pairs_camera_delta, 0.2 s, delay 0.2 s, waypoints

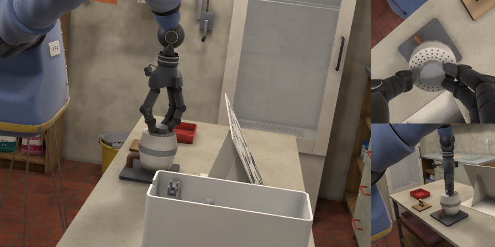R -72 1 1807, -12 95 30, 72 -13 68, 37, tips 0 -33 176, 15 27 177, -15 26 177. Camera 1493, 11 -95 -30

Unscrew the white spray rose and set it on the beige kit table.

position x=+0 y=+0 z=-1 rotation rx=+5.2 ry=-41.5 rz=-13.1 grip=-15 thumb thumb_x=+0 thumb_y=+28 thumb_z=-10 index index_x=+0 index_y=-20 index_z=-7 middle middle_x=+0 middle_y=-21 middle_z=-7
